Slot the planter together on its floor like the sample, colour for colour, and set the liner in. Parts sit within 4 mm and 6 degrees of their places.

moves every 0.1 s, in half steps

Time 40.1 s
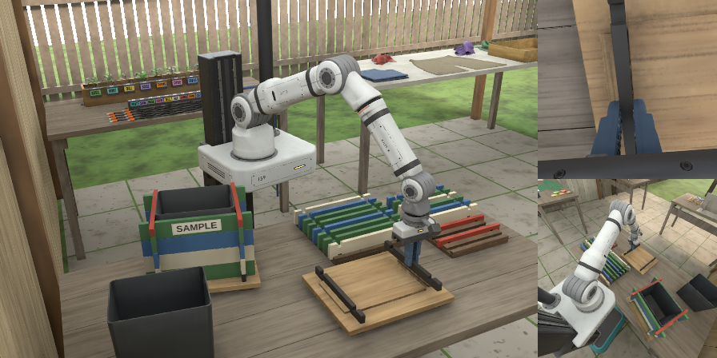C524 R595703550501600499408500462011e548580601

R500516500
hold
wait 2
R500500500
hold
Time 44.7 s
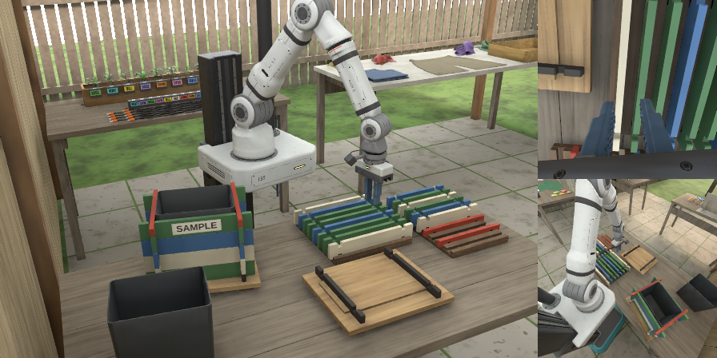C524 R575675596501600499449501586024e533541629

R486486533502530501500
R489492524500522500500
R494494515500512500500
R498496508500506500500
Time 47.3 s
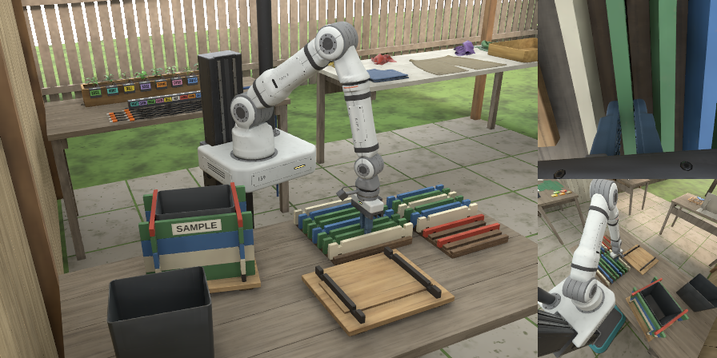C524 R573707600501600500462501592012e549561619

hold
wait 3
R500488500
R500474500
R500448500
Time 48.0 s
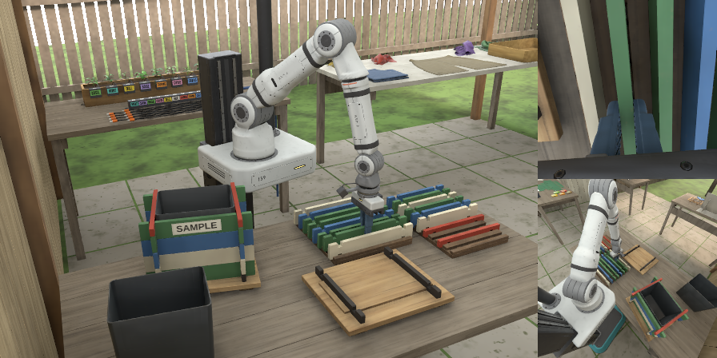C524 R573704600501600500462501592011e548559620

R498428499
R499416489
R500420477
R503438453
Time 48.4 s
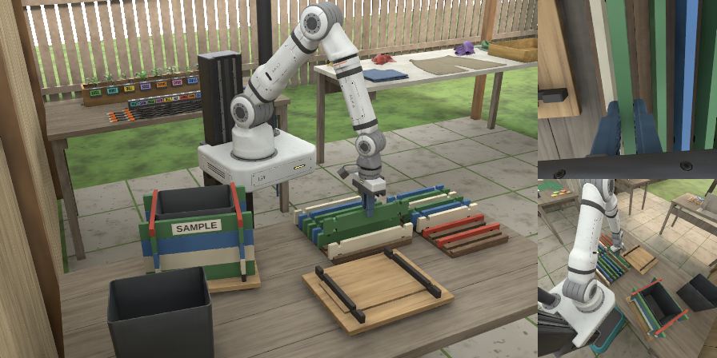C524 R573689598501600500462501592011e539548625

R503458430
R504478407
R505492395
R504498391
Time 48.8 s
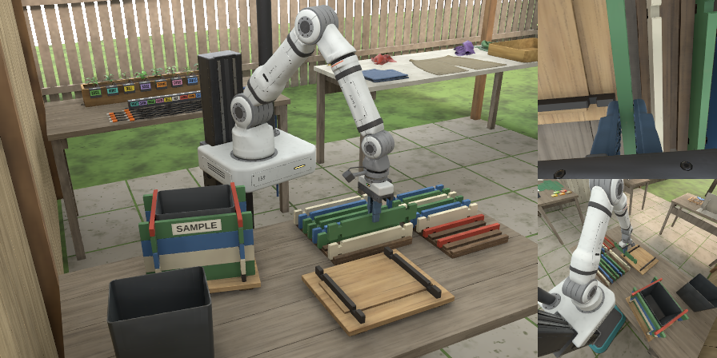C524 R574683577501600500462500592011e535549618

R504496391
R504496393
R504496393
R504498391
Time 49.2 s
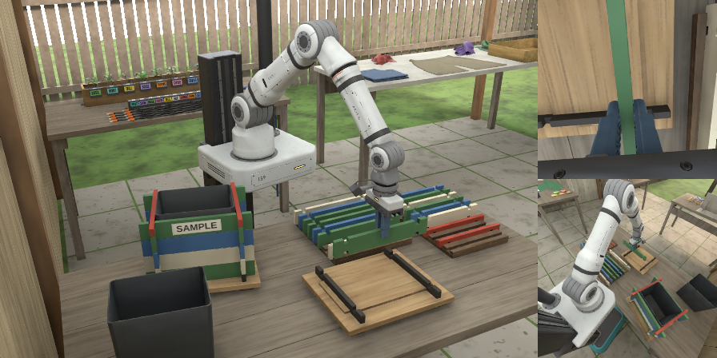C524 R575682554501600500462500592011e534557607

R504496391
R504496393
R505496395
R505498404
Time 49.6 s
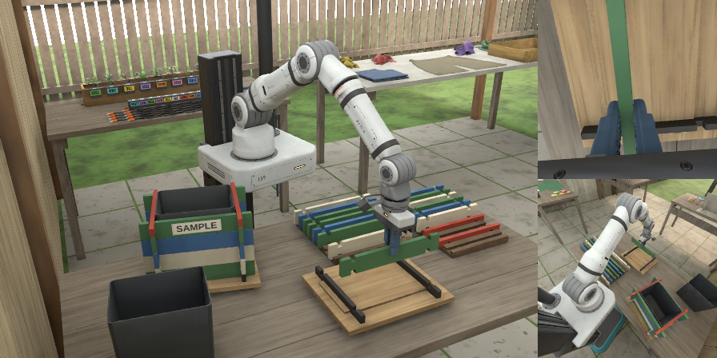C524 R576682531500600500462500592011e533569596

R503498418
R501496440
R502496463
R501498484
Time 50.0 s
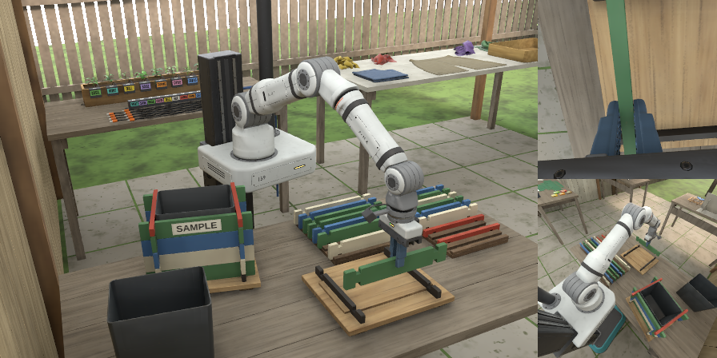C524 R577681520501600500462500592011e533579590

hold
hold
hold
hold
R502506501
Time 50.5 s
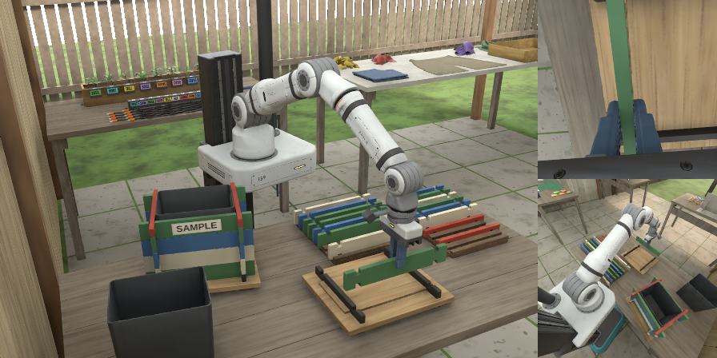C524 R577681519501600500462501592011e533579590

R502518501
R500536500
R500548500
R500554500
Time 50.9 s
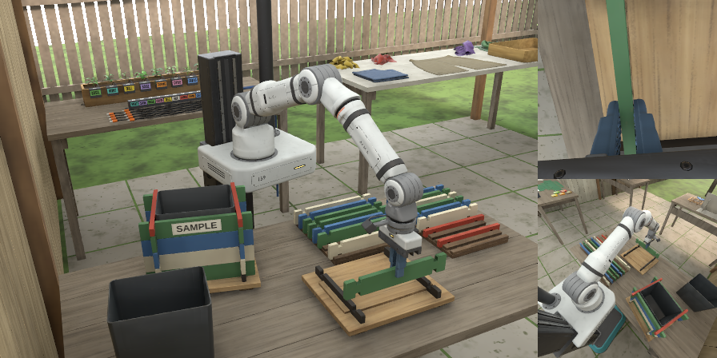C524 R577690519501600500462501592011e534583588

R500552500
R499544502
R498534501
R499528502
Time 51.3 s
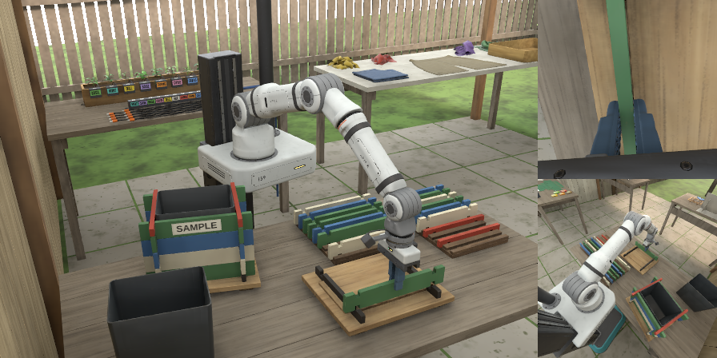C524 R577699519501600500462501592011e535589586

R500524500
R500522500
R500516500
R500512500
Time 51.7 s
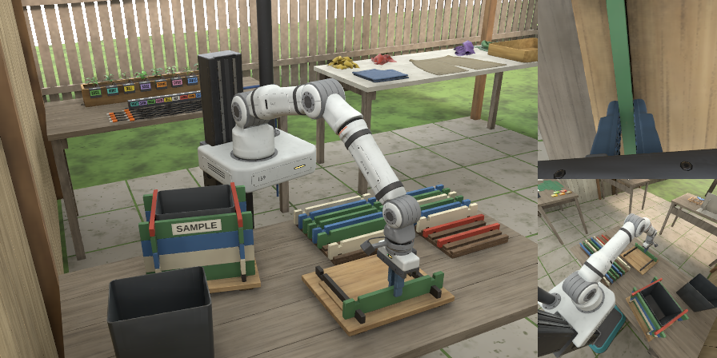C524 R577703519501600500462501592011e536592585

R500506500
hold
R499502502
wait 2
R500500500
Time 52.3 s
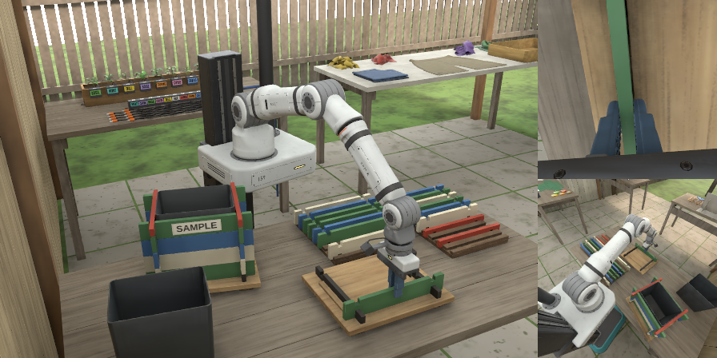C524 R577704519501600499462501592011e536593585

hold
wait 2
R500500500500500500512
hold
hold
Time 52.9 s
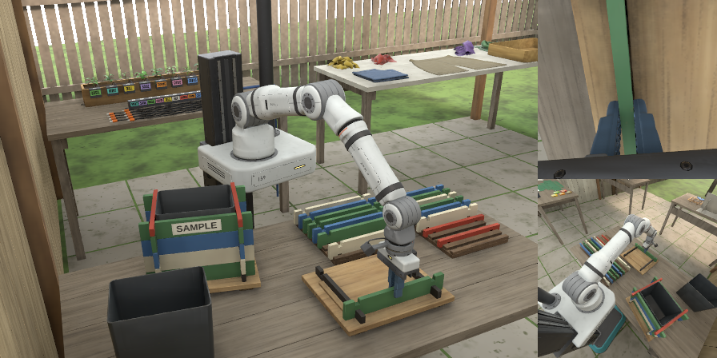C524 R577704519501600500462501592016e536593585

hold
hold
hold
R500494500
R499484502
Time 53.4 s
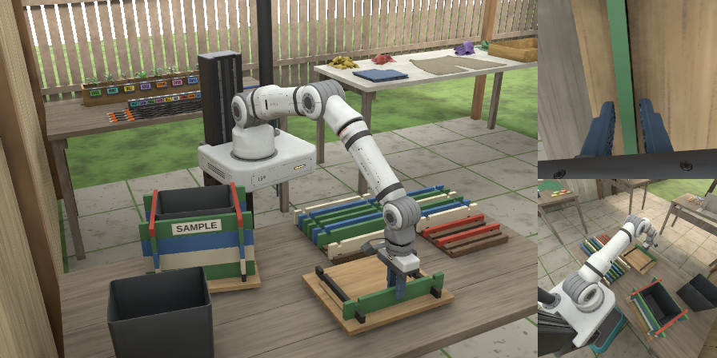C524 R577704519501600500462501592023e536593585

R499470504
R498448506
R497434516
R496432536
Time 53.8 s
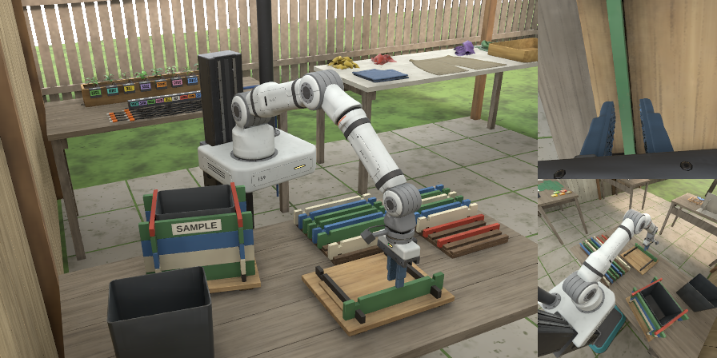C524 R577694521501600499462501592023e535585588

R495442561
R495460584
R494474600
R492480608
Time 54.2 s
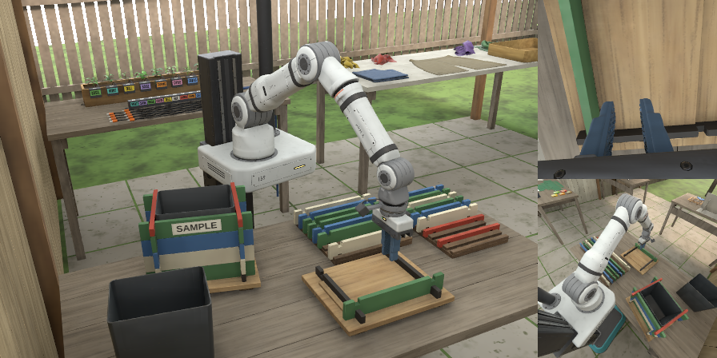C524 R575685537501600499462501592023e534568597

R491482610
R491482610
R491482610
R491482610
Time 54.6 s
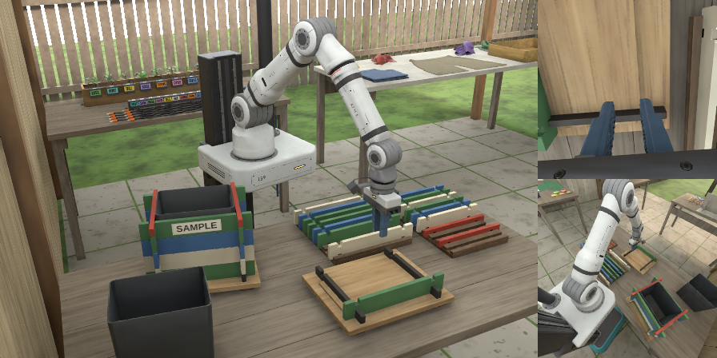C524 R573681561501600499462501592023e533554610

R491482610
R494482608
R492484608
R491484610
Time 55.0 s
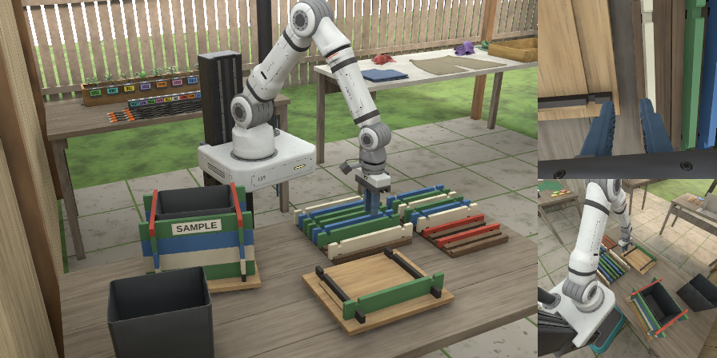C524 R571677584501600499462501592023e531544623

R492482606
R494484594
R495488576
R496492551
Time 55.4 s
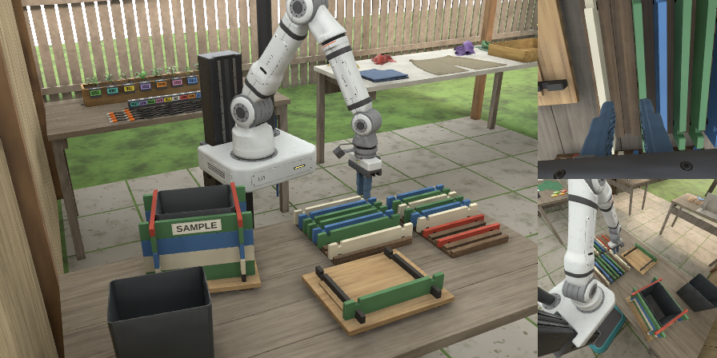C524 R570674604501600499462501592023e529537635

R497496530
R499498512
hold
hold
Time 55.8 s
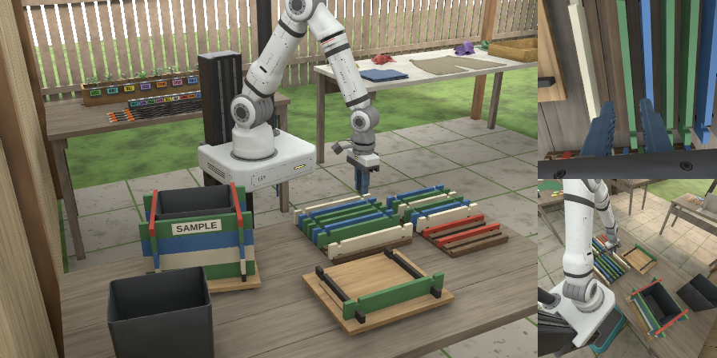C524 R569674608501600500462501592023e529536637

R500500500
hold
R500508500
R500518500
R500538500
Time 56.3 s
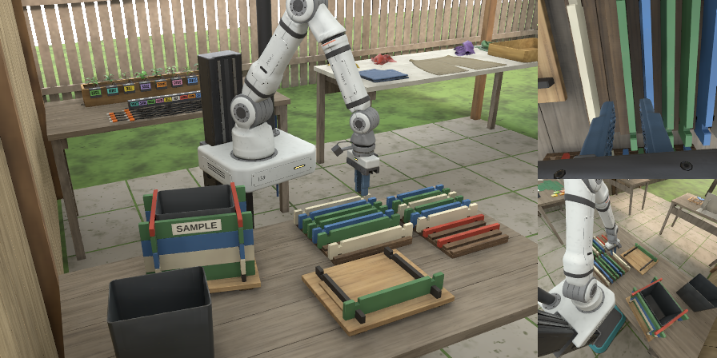C524 R569676608501600500462500592023e530537636

R500558500
R500576500
R500584500
R500582500
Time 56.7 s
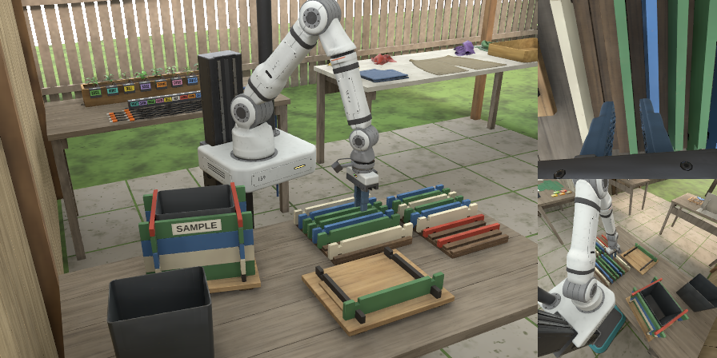C524 R569691608500600500462500592023e540546629

R500578500
R500566500
R498552501
R499534502
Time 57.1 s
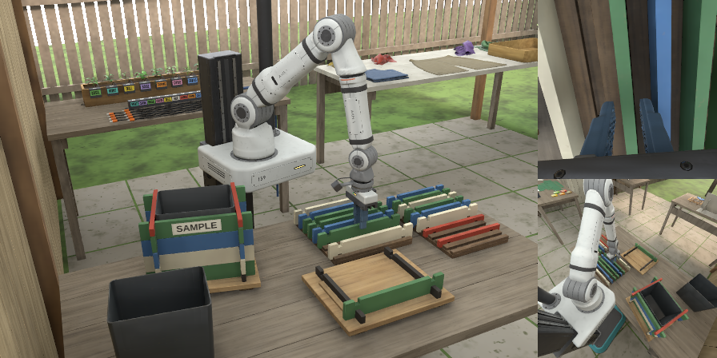C524 R569705608500600500462500592023e548557623

R500518500
R501506498
hold
R499500502
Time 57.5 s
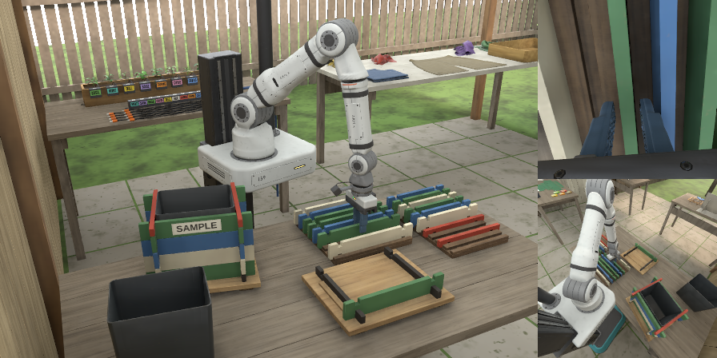C524 R569708608501600500462501592023e550559622

R499500502500500500477
hold
hold
hold
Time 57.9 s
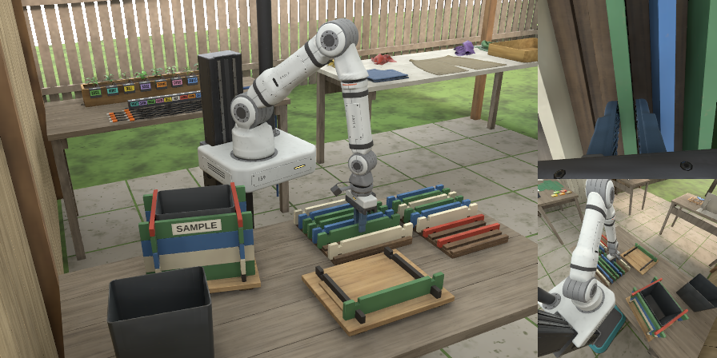C524 R569708608501600500462501592012e550559622

hold
hold
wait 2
R500488500
R500474500
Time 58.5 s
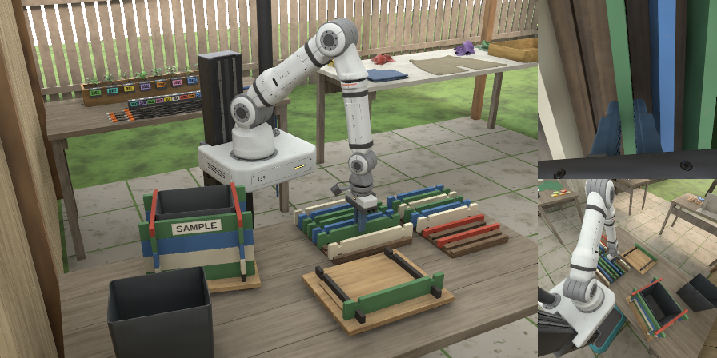C524 R569707608501600500462500592011e549558622

R500454500
R500434500
R497420495
R496418486
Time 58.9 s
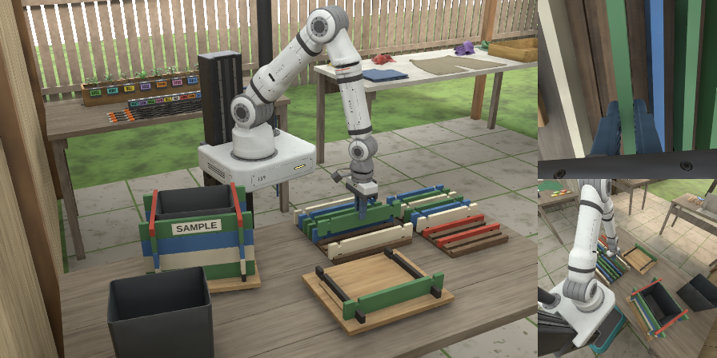C524 R569694608501600500462501592011e542548627

R493434467
R491454445
R488474426
R484488412
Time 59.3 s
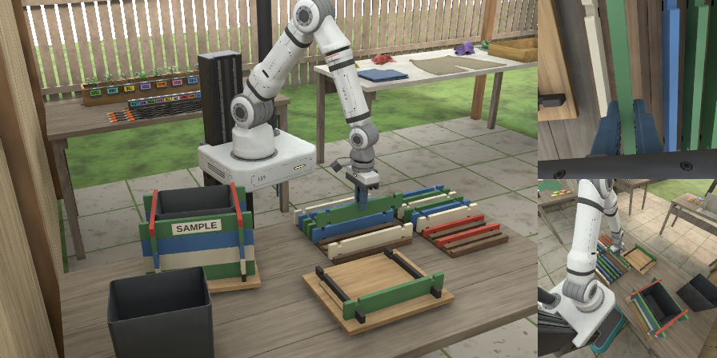C524 R567683597501600500462500592011e533543626

R482494405
R483494401
R482494403
R482496405
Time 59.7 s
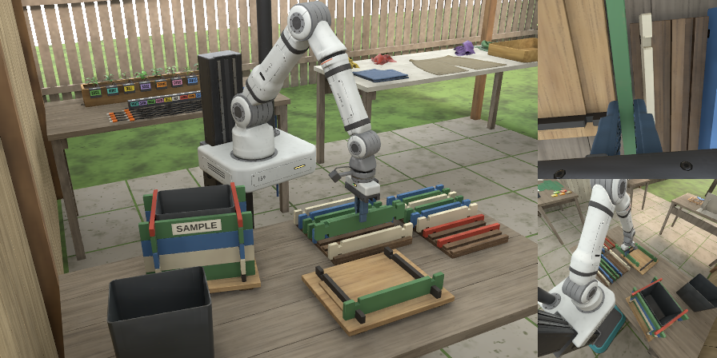C524 R564682576501600500462500592011e529547616

R483496414
R486496427
R490496447
R493498467
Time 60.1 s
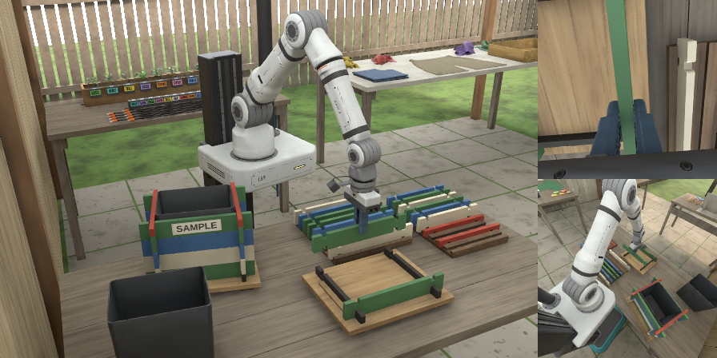C524 R561682561501600500462500592011e527551609

hold
R499498498
hold
hold
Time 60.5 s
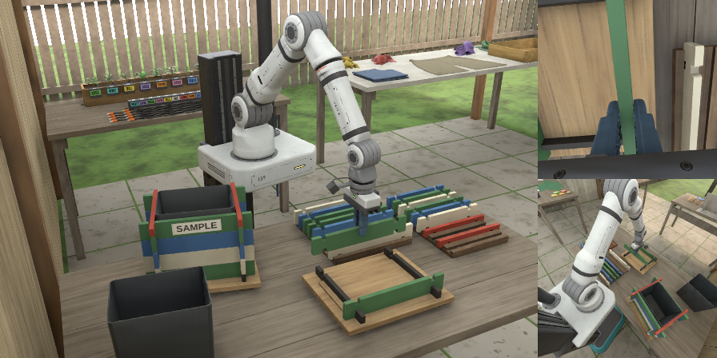C524 R560681559501600500462501592011e526551608

R500508500
R500520500
R500536500
R502548501
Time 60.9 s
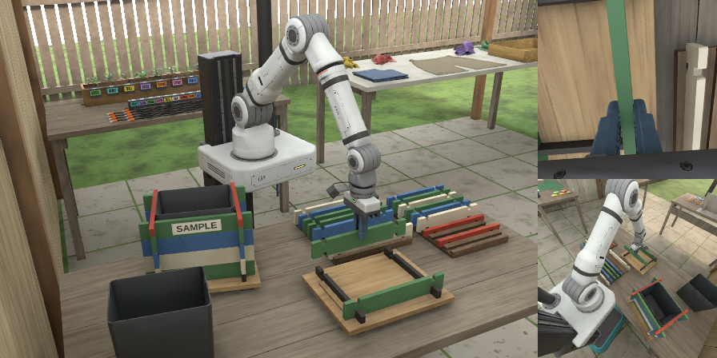C524 R560686559500600500462500592011e527554606

R500554500
R500552500
R500544500
R499536502
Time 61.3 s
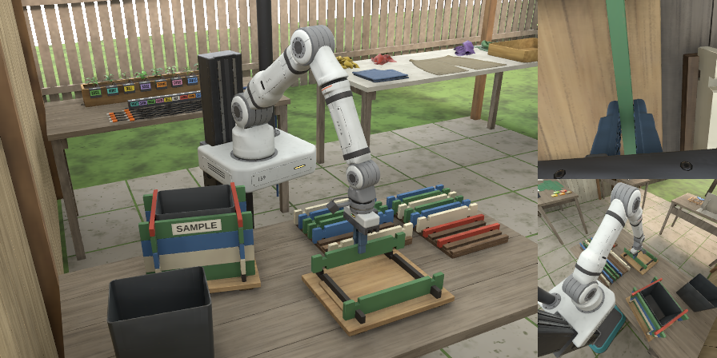C524 R560697559500600500462500592011e531561601

R499528502
R499524502
R500520500
R500518500
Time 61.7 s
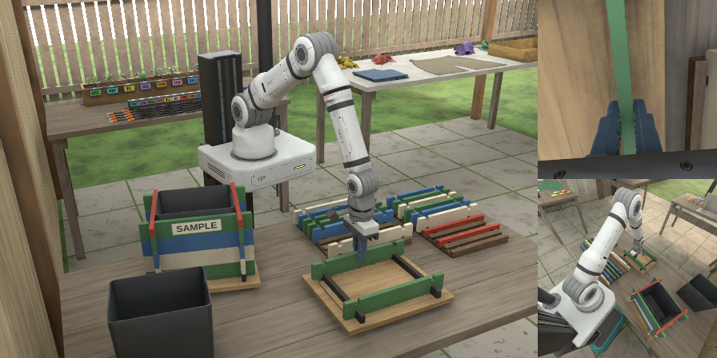C524 R560702559500600500462501592011e532564599

R500514500
R500508500
hold
hold
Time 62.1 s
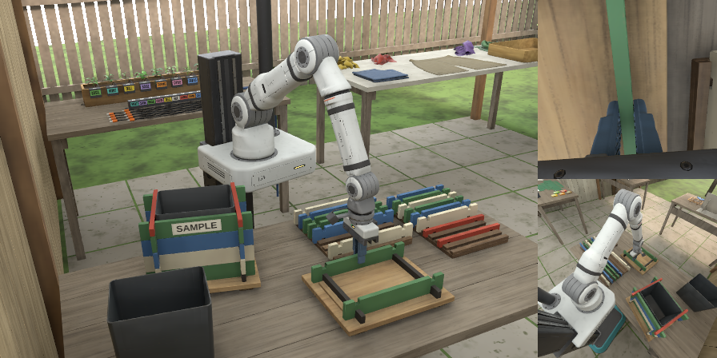C524 R560704559501600500462501592011e533566598

R500500500
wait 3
R500500500500500500512
hold
hold
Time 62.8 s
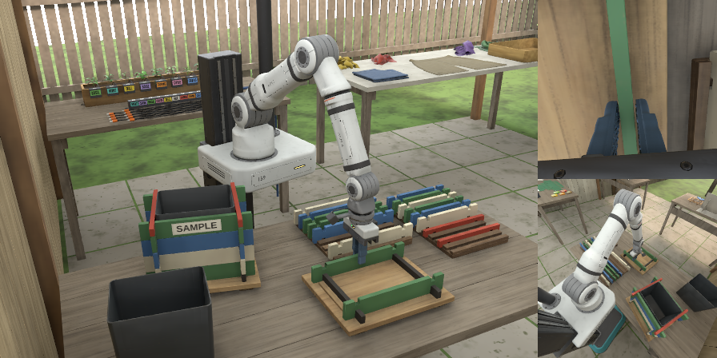C524 R560704559501600500462501592020e533566598

hold
R500496500
R500486500
R499472502
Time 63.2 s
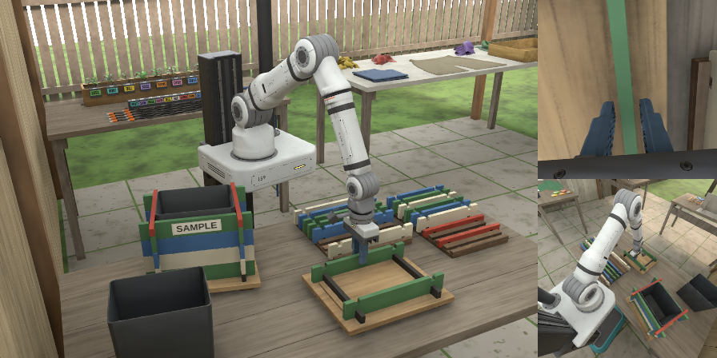C524 R560703559500600500462500592023e533565599

R503450503
R510436509
R525436520
R542448533
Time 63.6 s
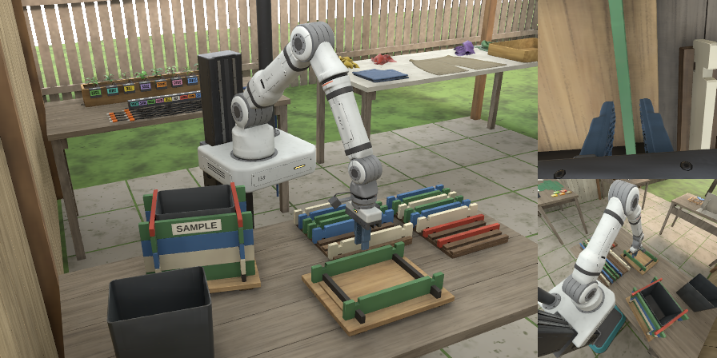C524 R562693560501600499462501592023e531557605

R563466547
R575482559
R582490563
R584492564
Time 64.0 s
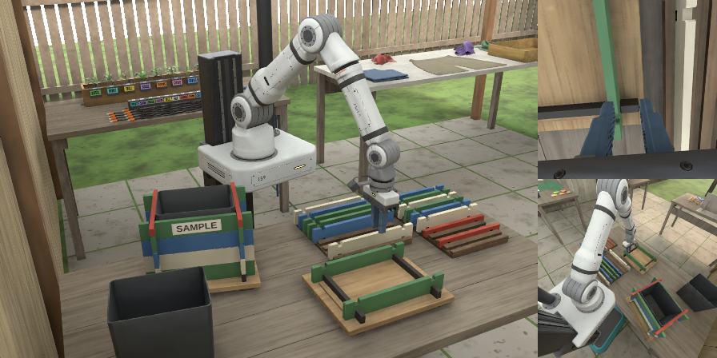C524 R578686572500600499462501592023e538554614

R584492564
R584492564
R584492564
R584492564
